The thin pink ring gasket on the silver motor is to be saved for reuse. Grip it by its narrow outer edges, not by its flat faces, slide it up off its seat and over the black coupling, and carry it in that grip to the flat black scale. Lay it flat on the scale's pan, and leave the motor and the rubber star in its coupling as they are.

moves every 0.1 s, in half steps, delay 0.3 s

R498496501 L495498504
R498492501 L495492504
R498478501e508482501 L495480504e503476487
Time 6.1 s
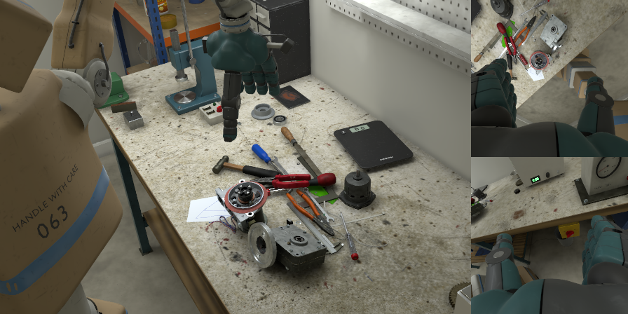C535 R498737335572547552541532415156t500404681i543593684m514593684r486593684l457593684e379696342 L490655519500600500470500405157t500597680i543407683m514407683r486407683l457407683e427560566

R497462503e508466501 L498462504e504458489
R498448501e507456499 L497450505e503448487
R497446503e507456499 L495448504e501450486
R498450501e507458499 L495452504e501450486
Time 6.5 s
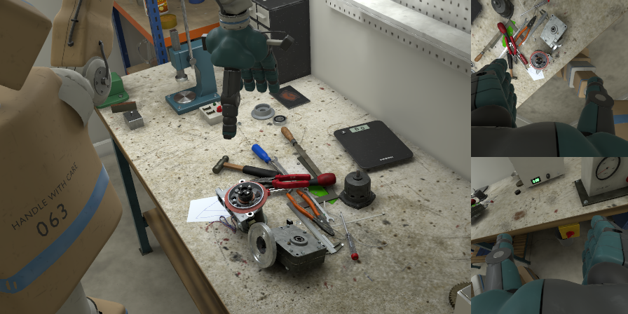C535 R499734335572546552541532415156t500404681i543593684m514593684r486593684l457593684e379695342 L490652519500600500469500405157t500597680i543407683m514407683r486407683l457407683e427559566

R498456501e510460502 L495458504e504452486
R498460501e510460502 L497462503e506452485
R500462503e511462504 L498464504e507452486
R498470501e512464505 L497470505e510454487
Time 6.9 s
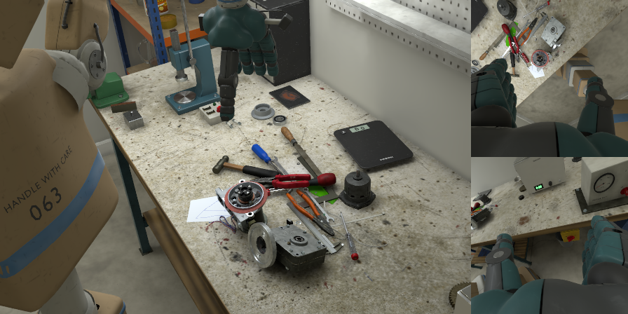C535 R498724335572547552541532414156t500404681i543593684m514593684r486593684l457593684e378685342 L490642519500600500469500405157t500597680i543407683m514407683r486407683l457407683e426549566

R497484503
hold
hold
hold
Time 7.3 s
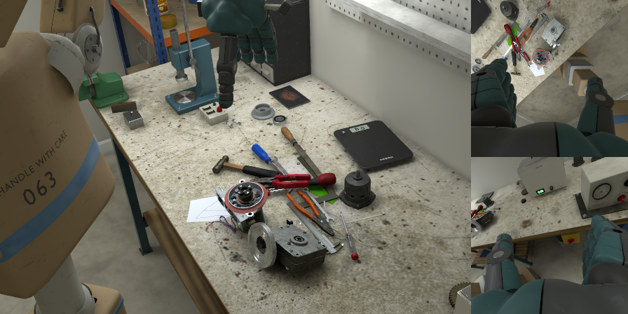C535 R499717335572547552541532415156t500404681i543593684m514593684r486593684l457593684e379677342 L490635519500600500470500405157t500597680i543407683m514407683r486407683l457407683e427541566

hold
L498516504497510497500t500496500i500504500m500504500r500504500l500504500
L502540506495518497500t500491500i500509500m500509500r500509500l500509500
L505558509493526498500t500488500i500512500m500512500r500512500l500512500
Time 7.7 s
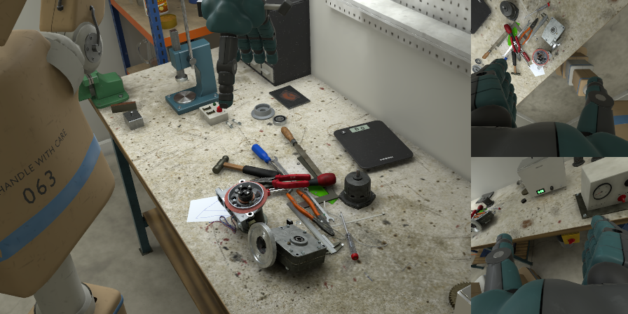C535 R498717335572547552541532415156t500404681i543593684m514593684r486593684l457593684e379676342 L490635519500600500469500405157t500597680i543407683m514407683r486407683l457407683e427540566

L509564511492530496500t500489500i500511500m500511500r500511500l500511500
L506568508492532494500t500490500i500511500m500511500r500511500l500511500
L504570507491532492500t500491500i500504500m500504500r500504500l500504500
L501568507492532491500t500497500i500504500m500504500r500504500l500504500
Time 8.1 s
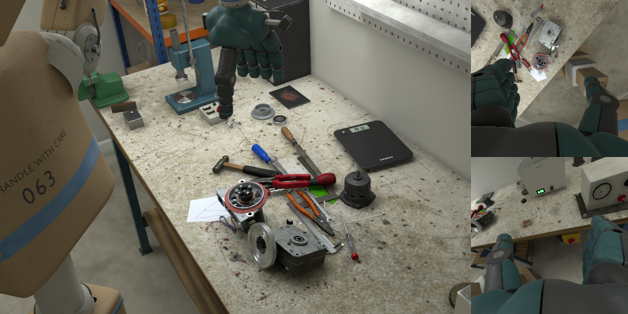C535 R498717335572547552541532415156t500404681i543593684m514593684r486593684l457593684e379676342 L492645520501600496455497411145t500587681i543417684m514417684r486417684l457417684e431545570

L499568508492532491500t500498499i500503500m500503500r500503500l500503500
L498566510491532489500t500498499
L495564509491530489500t500497499
L492566512490530488500t500496501i500502500m500502500r500502500l500502500
